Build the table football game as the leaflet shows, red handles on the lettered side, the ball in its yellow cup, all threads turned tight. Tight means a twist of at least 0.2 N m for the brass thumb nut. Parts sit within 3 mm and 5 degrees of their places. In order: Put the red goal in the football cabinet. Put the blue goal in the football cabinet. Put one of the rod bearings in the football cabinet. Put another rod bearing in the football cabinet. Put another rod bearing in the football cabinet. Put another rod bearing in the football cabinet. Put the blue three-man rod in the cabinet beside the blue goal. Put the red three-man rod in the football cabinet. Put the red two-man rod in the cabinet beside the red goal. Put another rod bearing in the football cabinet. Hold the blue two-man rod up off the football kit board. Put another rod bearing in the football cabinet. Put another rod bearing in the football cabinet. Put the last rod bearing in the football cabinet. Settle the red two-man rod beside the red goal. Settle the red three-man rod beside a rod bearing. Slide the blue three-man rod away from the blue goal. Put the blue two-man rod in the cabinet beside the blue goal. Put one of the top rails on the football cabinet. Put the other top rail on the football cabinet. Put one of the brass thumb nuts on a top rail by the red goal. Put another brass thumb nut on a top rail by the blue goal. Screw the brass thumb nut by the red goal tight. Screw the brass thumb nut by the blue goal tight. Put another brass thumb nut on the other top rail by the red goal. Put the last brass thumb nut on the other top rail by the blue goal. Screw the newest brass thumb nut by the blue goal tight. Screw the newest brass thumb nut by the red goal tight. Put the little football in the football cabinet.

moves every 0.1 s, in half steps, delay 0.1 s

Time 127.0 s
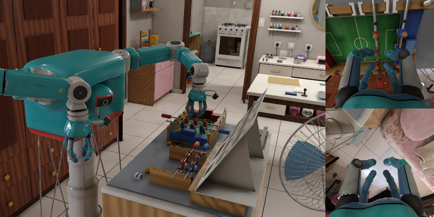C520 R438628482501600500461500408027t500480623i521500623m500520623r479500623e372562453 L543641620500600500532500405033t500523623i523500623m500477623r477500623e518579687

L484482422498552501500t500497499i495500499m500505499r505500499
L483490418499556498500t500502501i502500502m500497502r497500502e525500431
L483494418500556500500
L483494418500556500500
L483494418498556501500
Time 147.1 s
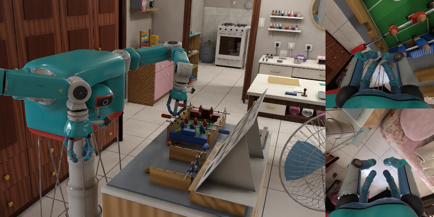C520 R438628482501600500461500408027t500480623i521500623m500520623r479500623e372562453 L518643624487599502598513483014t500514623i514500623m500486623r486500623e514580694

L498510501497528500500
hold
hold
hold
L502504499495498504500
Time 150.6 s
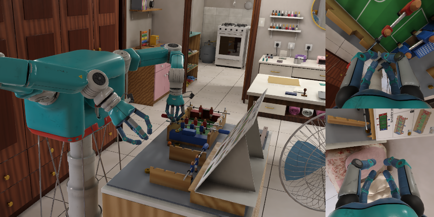C520 R489607484575566494527461412027t500480623i521500623m500520623r479500623e387555453 L518649624501600501593499463014t500513622i514500622m500486623r486500623e514584695

R569422595450418450500e542484506
R550428610447414453500e543484508
R527440622442412453500e543484510
R506456628441410455500e544484512
R486476628439408456500e545486514
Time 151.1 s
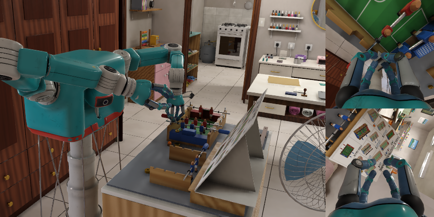C520 R504589513586535537545414478027t500480623i521500623m500520623r479500623e398549455 L518649624501600501593499463014t500513622i514500622m500486623r486500623e514583695

R467496620437406460500
R452518606434406462500
R441534587434408465500 Lt500496499i494501498m499507497
R437550565436410468500
R437558543436414471500e542488519
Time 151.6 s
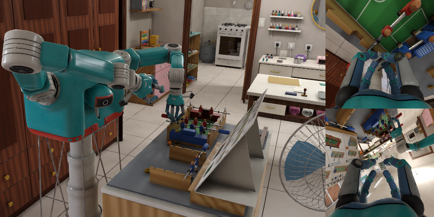C520 R491593542548546575496416554027t500480623i521500623m500520623r479500623e410545459 L518649624501600501593499463014t500514623i515500623m500486623r486500623e514583695

R440564517435418474500e540490520
R449566496436422478500e538490521
R459564478438428481500e537492522
R471556464441434485500e534492522
R480546457445440487500e531492522
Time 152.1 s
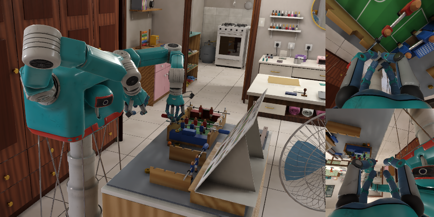C520 R477612541509581558434461564027t500480623i521500623m500520623r479500623e421543464 L518649624501600501593499463014t500513623i514500623m500486623r486500623e514583695

R489536453449446489500e528492521
R495528451451454492500e524492519
R501520452457460492500e523494518
R506514458462466493500e519496516
R508508464468472494500e518498514
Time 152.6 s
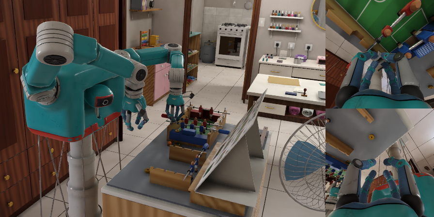C520 R475621527499598519408492537027t500480623i521500623m500520623r479500623e428541469 L518649624501600501593499463014t500513623i514500623m500486623r486500623e514583695

R506502471475478496500e513498510
R506500478480486497500e509496508
R503500488487492500500
R501498494494496499500
hold
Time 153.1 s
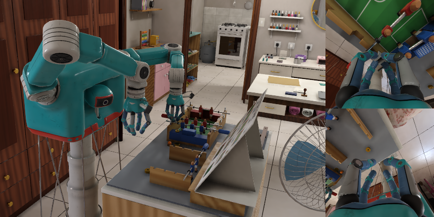C520 R477622520499600500403499523027t500480623i521500623m500520623r479500623e431540472 L518649624501600501593499463014t500513623i514500623m500486623r486500623e514583695

hold
hold
Lt500498499i497501499m499503499r503501499
Lt500501500i499500500m500501500r501500500
Lt500502500i502500500m500498500r498500500
Lt500503500i503500500m500497500r497500500
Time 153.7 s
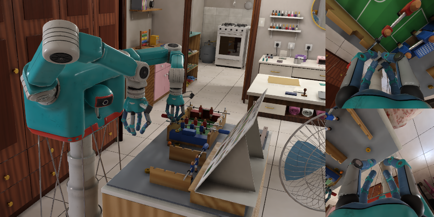C520 R477622520500600500403500523027t500480623i521500623m500520623r479500623e431540472 L518649624501600501593499463016t500515623i515500623m500486624r486500623e514583695

Lt500504500i504500500m500496500r495500500
Lt500504500i505500500m500495500r494500500
Lt500503500i503500500
Lt500502500r495500501
Lr496500501
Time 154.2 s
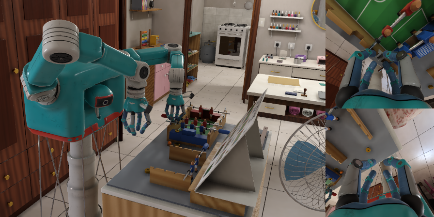C520 R477622520500600500403500523027t500480623i521500623m500520623r479500623e431540472 L518649624501600501593499463026t500519623i520500623m500481624r481500623e514583695

Lr496500501
Re504512492
Re507532480
Re508544474
Re510550473
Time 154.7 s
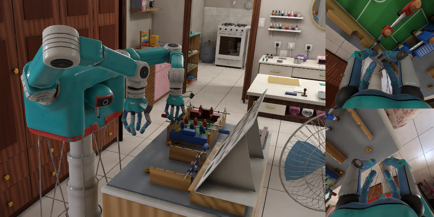C520 R477622520500600500403500523027t500480623i521500623m500520623r479500623e432543470 L518649624501600501593499463027t500520623i520500623m500480624r479500623e514583695

Re511552474 Lm500500499r498500501
R497498500498500501500e510550477
Re512554479 Lr499500501
R498498501500496500500t500495500i505500500m500505500r495500500e511548484 L498494501
R505494504496480495500t500491500i508500500m500508500r492500500e510528493 L498480501
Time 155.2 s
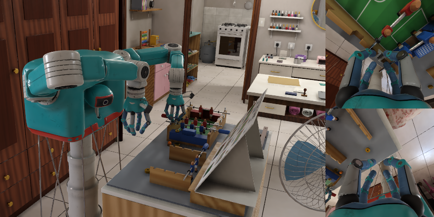C520 R477622520500600500403500523027t500480623i521500623m500520623r479500623e434557463 L518649624501600501593499463027t500520623i520500623m500480623r478500623e514583695

R509490506493464490500 L498460501r501500500
R513494508489454488500m500505500 L500446500
R515500506486448488500 L500444500r502500499
R515504506486448488500 L500450500
R515506506484448489500 L498460501
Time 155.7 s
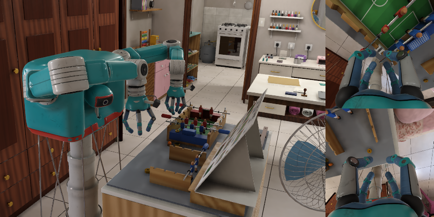C520 R481621521510599493402509485044t500471623i528500623m500528623r472500623e437560463 L518638624502600501593499463027t500520623i520500623m500480623r479500623e513579696

R515506506483448490500 L498478501
R514504505481448492500
R515504506480448493500
R516506505480450493500
R515506506478450494500e514494515
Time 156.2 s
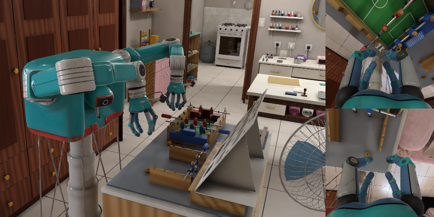C520 R487624522524596484424508435044t500471623i528500623m500529623r471500623e442561467 L518635624501600501593499463027t500520623i520500623m500480623r480500623e512576696

R514506505476450495500
R515504506475450496500
R515506506473452498500
R516506505472452496500
R515506506470454497500
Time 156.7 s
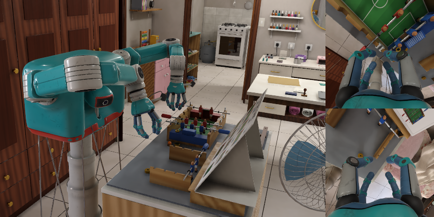C520 R491626523535591476458493410044t500471623i528500623m500529623r471500623e445560470 L518635624501600501593499463027t500520623i520500623m500480623r480500623e512577696

R514506505470454500500
R515506506468454501500
R515506506468456501500
R515508506467456502500e518488527
R516508505466456501500
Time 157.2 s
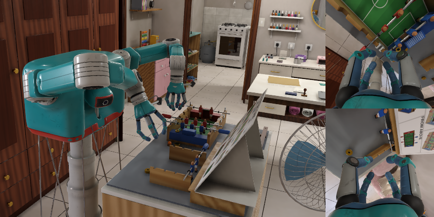C520 R496628525546583469498466406044t500471623i528500623m500529623r471500623e450560475 L518635624501600501593499463027t500520623i520500623m500480623r480500623e512577696

R516506505464458502500
R514506505464460505500
R514508505462460506500
R515508506461460504500
R515508506461462504500
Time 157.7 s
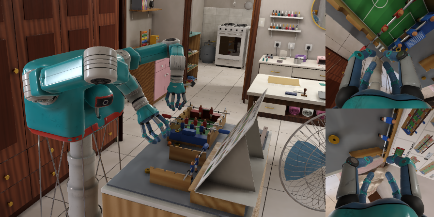C520 R500630526557573462534437430044t500471623i528500623m500529623r471500623e455557483 L518635624501600501593499463027t500520623i520500623m500480623r480500623e512577696

R516508505459464506500
R516508505458466507500
R515508506457466510500
R515508506457466510500
R516508505456468508500
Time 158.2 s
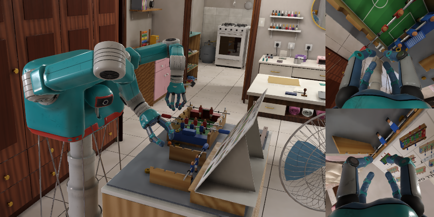C520 R505633527566561456556421473044t500471623i528500623m500529623r471500623e460555493 L518635624501600501593499463027t500520623i520500623m500480623r480500623e512577696

R515510504454470509500
R515510506453472511500
R515508506453474511500
R515508506453474511500
R515510504451476512500
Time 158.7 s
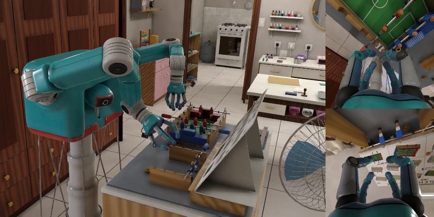C520 R510636528573548451564427524044t500471623i528500623m500529623r471500623e464555506 L518635624501600501593499463027t500520623i520500623m500480623r480500623e512577696

R516510505451478512500
R516508505451478512500
R515510506450480513500e512520539
R515512506453484511500e516540518
R515518504467490502500e517550502
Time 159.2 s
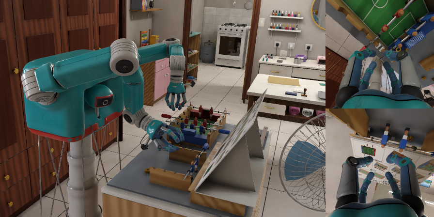C520 R515639529579533448562455565044t500471623i528500623m500529623r471500623e467557520 L518635624501600501593499463027t500520623i520500623m500480623r480500623e512577696

R511520502482496496500e513544508 Le500494497
R504512502
hold
R498498501500500500500
hold
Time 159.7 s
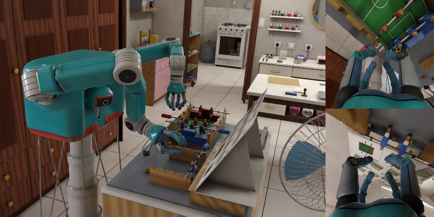C520 R517642530580526447559463572044t500471623i528500623m500529623r471500623e470566521 L518635624501600501593499463027t500520623i520500623m500480623r480500623e512576696

R501496502503500498500 L497494502
R504486509518504491500 L492484513
R506480515532510486500 L488472527
R509484518541512482500 L479468548498500501500
R513490520546514478500 L472470566
R512494523549514475500 L467474575500500503500
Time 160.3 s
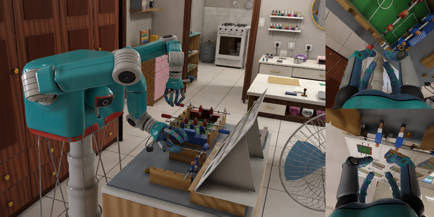C520 R520640533580530448558440555044t500471623i528500623m500529623r471500623e470566517 L515630632501600501593499463027t500520623i520500623m500480623r480500623e503571705

R511494522549516475500 L469480571
R513494520549516478500 L477492555498500501500
R513496520549516478500e502530473 L485502536
R513496520549516478500 L492504516
R513496520547516479500
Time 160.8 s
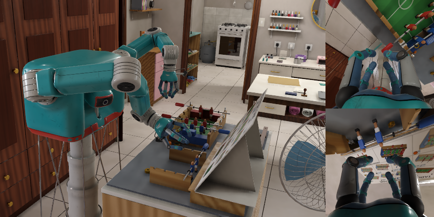C520 R523639538579536451549415517044t500471623i528500623m500529623r471500623e471571512 L509627646500600500593500463027t500520623i520500623m500480623r480500623e488566715

R514496522547518479500 L500498500
R514496522547520479500e503518500
R511496522547520479500e501506502
R511496522548520481500e502514499
R512498523548520481500
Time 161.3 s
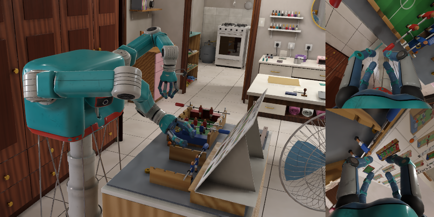C520 R527639544578542454530410470044t500471623i528500623m500529623r471500623e471577509 L509628647500600500593500463027t500520623i520500623m500480623r480500623e488565715

R514496522547522479500
R511498522547522482500
R511496522547522482500
R513496520547522482500e502512506
R513498520547524482500e502504509
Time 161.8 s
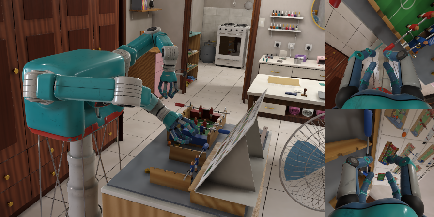C520 R530639550577548458505430429044t500471623i528500623m500529623r471500623e471584508 L509628647500600500593500463027t500520623i520500623m500480623r480500623e488565715

R512498523547524482500e501516504
R512498523546524485500e502534506
R513498520546526485500e502526509
R513500520546528485500e501508512
R511500522545528484500
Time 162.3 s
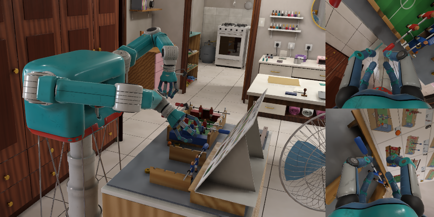C520 R534639556576554463477468408044t500471623i528500623m500529623r471500623e472589510 L509628647500600500593500463027t500520623i520500623m500480623r480500623e487566715

R511502522545526484500
R512504519545528486500e500524510
R510506517545528486500e501510512
R509506518545530486500e500512510
R508510517545530486500e499524508
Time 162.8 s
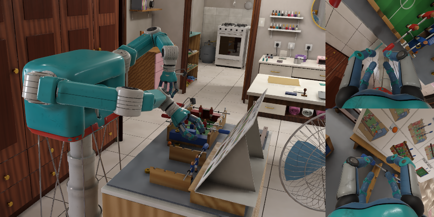C520 R538641562574559467450516415044t500471623i528500623m500529623r471500623e472594514 L509628647500600500593500463027t500520623i520500623m500480623r480500623e488566715

R508516514544532485500e498520511
R506522511542532486500e500516513
R503528508539530486500e499512508
R501530504532524486500e498516504
R498518501518514491500
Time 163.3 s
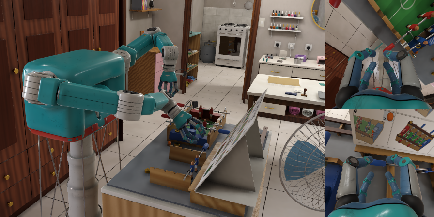C520 R540646565573562469434549443044t500471623i528500623m500529623r471500623e472598516 L509628647500600500593500463027t500520623i520500623m500480623r480500623e488566715

hold
hold
R500498500
R507506500500502503500
R513514498499504506500
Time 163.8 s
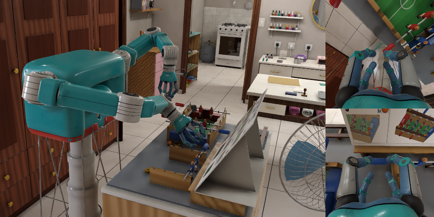C520 R540649565573561470433556451044t500471623i528500623m500529623r471500623e472599517 L509628647500600500593500463027t500520623i520500623m500480623r480500623e488566715

R514518499497504500500
R514518499494502489500e500502520
R510516497490502480500e502494526
R508510497488502477500e502494529
R506508498489502476500e498506524
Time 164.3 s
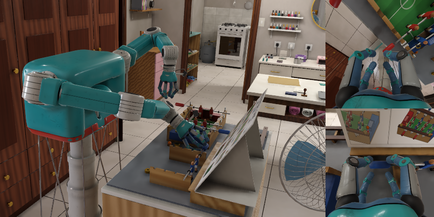C520 R544654564576554464436558450044t500471623i528500623m500529623r471500623e472600522 L509628647500600500593500463027t500520623i520500623m500480623r480500623e488566715

R504508499490500477500e496522518
R502506499494500485500e496522508
hold
hold
Rt500504500i496500500m500495500r504500500
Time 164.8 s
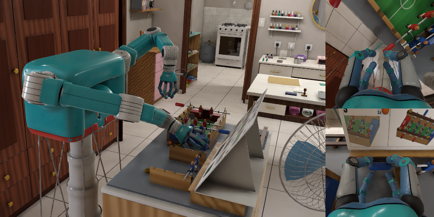C520 R545656564583541461444563447044t500471623i528500623m500529623r471500623e471603526 L509628647500600500593500463027t500520623i520500623m500480623r480500623e488566715

Rt500505500i495500500
Rt500505500i495500500m500495500r504500500
Rt500505500i495500500m500495500r504500500
Rt500505500i495500500m500495500r504500500
Rt500499500i495500500m500495500r504500500
Rt500499500i494500500m500494500r504500500
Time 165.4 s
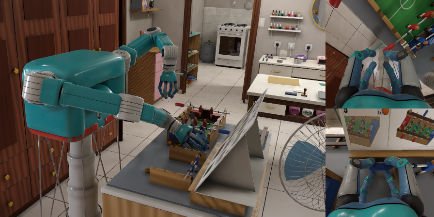C520 R545656564583541461444564447029t500478623i522500623m500521623r477500623e471603526 L509628647500600500593500463027t500520623i520500623m500480623r480500623e488566715

Rt500498500i499500500m500494500r504500500
Rm500499499r505500500
Ri500500499m500500499r505500500
Rr505500500
Rt500506498i489500496m500489496r508500497
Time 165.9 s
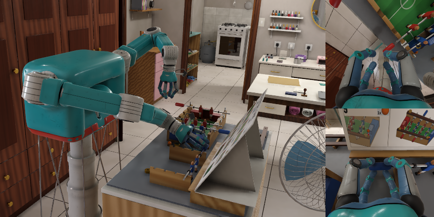C520 R545656564583541461444563447029t500476623i522500624m500519624r482500623e471603526 L509628647500600500593500463027t500520623i520500623m500480623r480500623e488566715

Rt500517492i474500486m500475486r522500487
Rt500525485i463500474m500465475r532500474
Rt500523487i464500475m500467476r530500477
Rt500518491i469500480m500471481r526500482
Rt500519490i466500477m500468477r529500479
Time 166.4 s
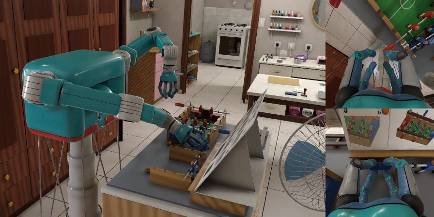C520 R545656564583541461444563447022t500480621i520500623m500516623r485500622e471603526 L509628647500600500593500463027t500520623i520500623m500480623r480500623e488566715

Rt500521488i463500473m500465473r532500475
Rt500523486i462500471m500464471r533500473
R499496498
R497482500502500506500i462500472m500464472e504478495
R494470502507500512500e508454494
R489470506510498523500t500520488i465500476m500467475r530500477e509438496
R483476508510500530500t500523486i462500472m500464471r533500473e504450489
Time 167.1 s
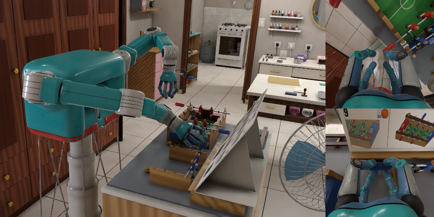C520 R544653564580547463440561449021t500481621i520500623m500516623r485500622e472598525 L509628647500600500593500463027t500520623i520500623m500480623r480500623e488566715

R482478509511500534500e502468486
R480480507512500536500e501474484
R482478506514500535500
R479478506514500535500
R476474505514500535500
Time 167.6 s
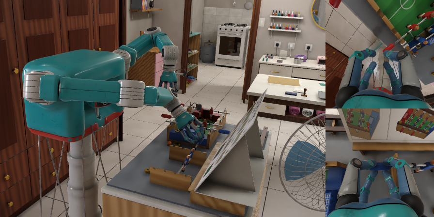C520 R538648566558576471421542455021t500481621i520500623m500516623r485500622e473588521 L509628647500600500593500463027t500520623i520500623m500480623r480500623e488565715

R472472503514500535500
R470470503514500535500
R470470503512500533500
R472472503511500532500
R474474502512500529500
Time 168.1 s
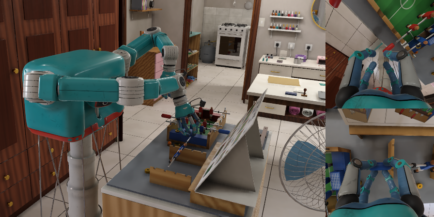C520 R531642567533592481412523459021t500481621i520500623m500516623r485500622e473585518 L509628647500600500593500463027t500520623i520500623m500480623r480500623e488565715

R482482503508500517500
R493492500502500506500
hold
hold
R482492489494494505500
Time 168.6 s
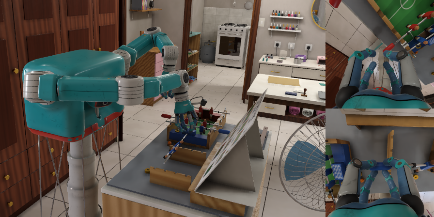C520 R528639568523596485410515460021t500481621i520500623m500516623r485500622e473584517 L509628647500600500593500463027t500520623i520500623m500480623r480500623e488565715

R462488473489486508500
R447492460487480512500
R435500451485476516500
R430504447483476518500
R430504447482474519500
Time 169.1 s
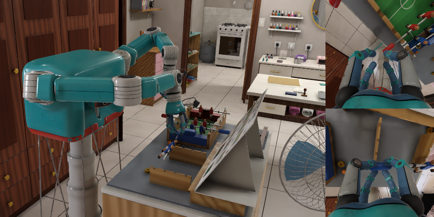C520 R514639556515596477418500443021t500481621i520500623m500516623r485500622e471582505 L509628647500600500593500463027t500520623i520500623m500480623r480500623e488565715

R430506447483474520500
R430506447486474521500
R430508447487474522500
R431508449486476521500e483480460
R431508449487476522500e483472468
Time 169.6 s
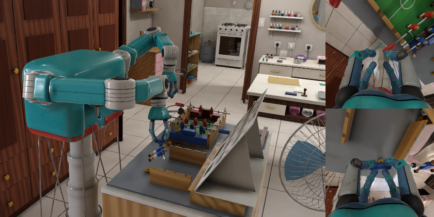C520 R497641543505594468434479427021t500481621i520500623m500516623r485500622e467581495 L509628647500600500593500463027t500520623i520500623m500480623r480500623e488565715

R430508447487476522500e482482466
R429510449488474524500t500522487m500464470e482494466
R430510447488474524500e482482473
R430510447488476524500e482478476
R431512449488478524500
